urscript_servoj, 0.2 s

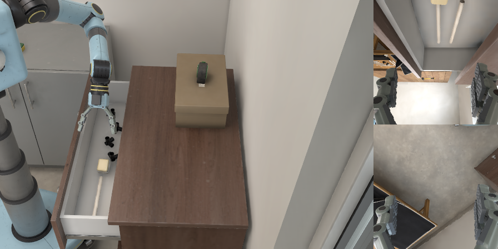R joints -49 147 117 112 -23 40, 380 -367 1029, 0 0 -100, 0 100 0, 104. L joints -29 53 133 58 -50 -21, 323 248 990, 43 -50 -75, 75 66 0, 102. Torso joints 580. Camera 1317 -320 2174, -48 51 -71, 70 72 3
servoj([-0.8535, 2.5580, 2.0373, 1.9570, -0.3981, 0.6909]) # right
rq_move(0) # right
servoj([-0.5142, 0.9272, 2.3167, 1.0056, -0.8732, -0.3692]) # left
rq_move(6) # left
set_torso([0.580])

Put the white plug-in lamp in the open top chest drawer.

servoj([-0.8526, 2.5556, 2.0380, 1.9545, -0.3991, 0.6918]) # right
servoj([-0.5110, 1.0119, 2.3177, 1.0475, -0.8514, -0.3471]) # left
rq_move(1) # left
